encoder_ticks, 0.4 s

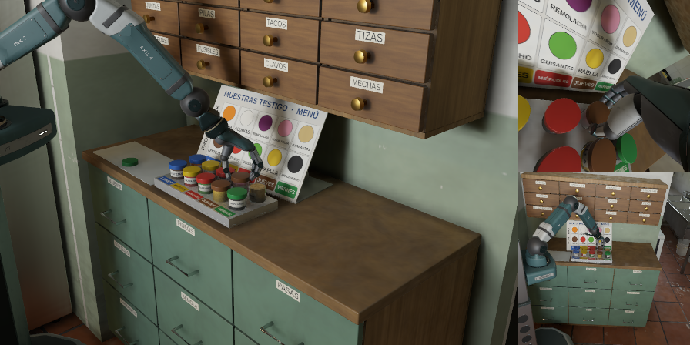R joints -22 49 92 3 -1, 654 253 928, 0 -1 -100, 92 39 -1, 46, tips 15 17 124, 21 78 125, 4 77 125. Torso joints 707. Base. Camera 1117 -1047 1500, -28 88 -38, 95 30 0
1801,2601,3094,2080,2034,46,15,17,124,21,78,125,4,77,125,707,0,0,2048

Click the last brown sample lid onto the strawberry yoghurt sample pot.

1800,2631,3084,2058,2034,28,19,55,112,20,50,118,4,65,122,707,0,0,2048
